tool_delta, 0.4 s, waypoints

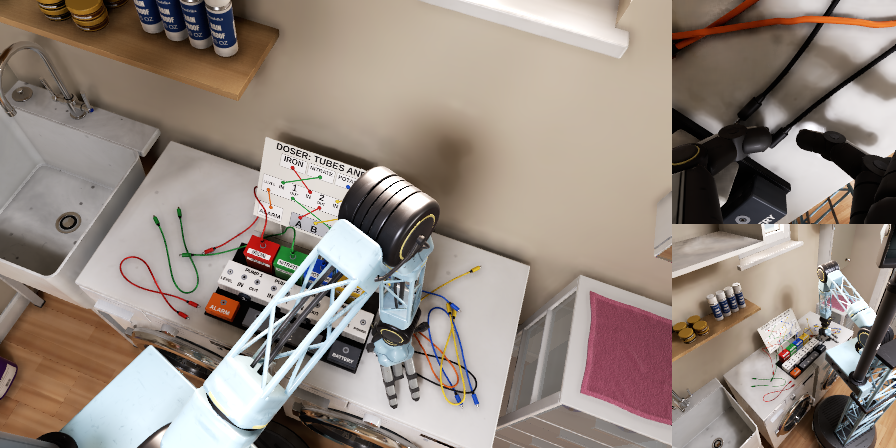R 202 1385 349, 2 100 -4, 34 -5 -94, 24, tips 0 -25 158, 30 125 156, 0 23 160, -30 123 159. Base. Camera 1401, 4 88 48, 100 -5 0

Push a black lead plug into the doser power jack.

R492499509500500500501t500500500m500500500r500502498 B500500500
